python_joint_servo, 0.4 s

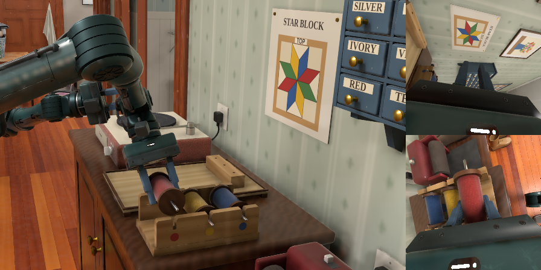R joints 118 23 -128 106 -89 86 -12, 462 -204 96, 16 -50 -85, -98 1 -20, 43. L joints 28 49 -45 138 -26 -42 -22, 470 107 242, 89 -42 20, -22 1 98, 24. Torso joints 263. Base. Camera 175 -1074 500, 37 88 -28, 92 -38 4
right.servo_j([2.063, 0.407, -2.231, 1.848, -1.553, 1.503, -0.210])
right.gripper.move(0.043)
left.servo_j([0.497, 0.851, -0.790, 2.416, -0.462, -0.740, -0.378])
left.gripper.move(0.024)
torso.move(0.263)
base.move(0.000, 0.000, 0.000)

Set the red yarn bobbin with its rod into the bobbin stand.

right.servo_j([1.984, 0.417, -2.216, 1.845, -1.619, 1.499, -0.176])
right.gripper.move(0.034)
left.servo_j([0.499, 0.852, -0.790, 2.418, -0.460, -0.741, -0.379])
